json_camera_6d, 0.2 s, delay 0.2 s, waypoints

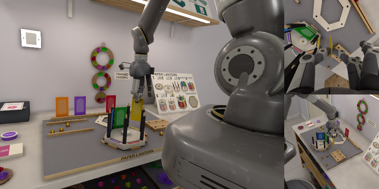R -19 15 780, -7 95 30, 32 -26 91, 0, tips 0 -13 175, 30 95 176, 0 9 176, -30 94 176. Base. Camera 351, 10 -97 -21
{"arm": {"position": [-0.019, 0.015, 0.780], "rotation": [-0.944, -0.163, 0.288, 0.323, -0.263, 0.909], "gripper": 0.000, "thumb": [0.000, -0.013, 0.175], "index": [0.030, 0.095, 0.176], "middle": [0.000, 0.009, 0.176], "ring": [-0.030, 0.094, 0.176]}, "base": [0.000, 0.000, 0.000]}

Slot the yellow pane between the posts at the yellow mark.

{"arm": {"position": [-0.023, 0.035, 0.715], "rotation": [-0.874, -0.184, 0.450, 0.484, -0.242, 0.841], "gripper": 0.001, "thumb": [0.000, -0.006, 0.172], "index": [0.030, 0.096, 0.176], "middle": [0.000, -0.001, 0.172], "ring": [-0.030, 0.095, 0.176]}, "base": [0.000, 0.000, -0.001]}
